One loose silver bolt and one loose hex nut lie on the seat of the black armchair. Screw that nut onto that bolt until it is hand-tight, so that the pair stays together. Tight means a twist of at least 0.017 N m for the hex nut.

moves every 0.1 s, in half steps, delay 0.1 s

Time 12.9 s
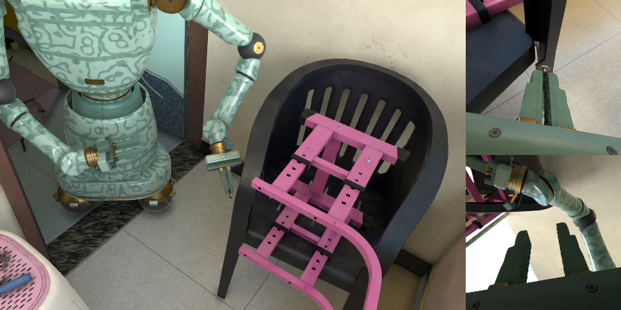C542 R446711482596483524475496597030e342675493 L519729458520558421402520490004e534639538

L403466552506572476500
L406464553505572478500
L409462553502572480500
L410462551500570482500
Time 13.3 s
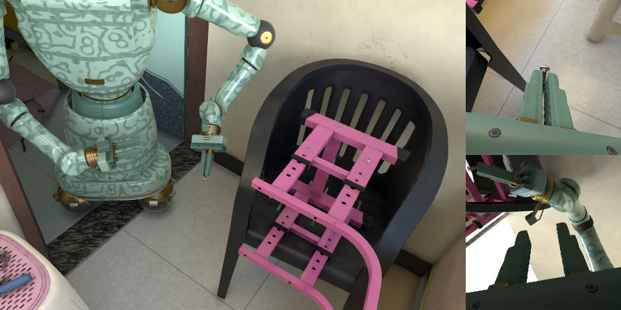C542 R446711482596483524475496597030e342675493 L499722468489562422415535540004e539629537

R501498502 L410462551497570481500
R505498503 L410458551493572482500
R512496505 L411456553492572484500
R524494506 L417458551490568485500
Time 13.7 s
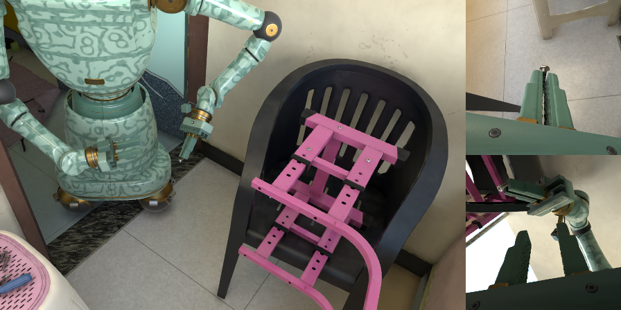C542 R447711483596483524475496597030e343675493 L479714479461564434450546574004e542622535

R533494509 L428460545490560488500
R539492509 L446470532492546491500
R536494509 L465480521495532494500
R528494508 L483490511496516498500
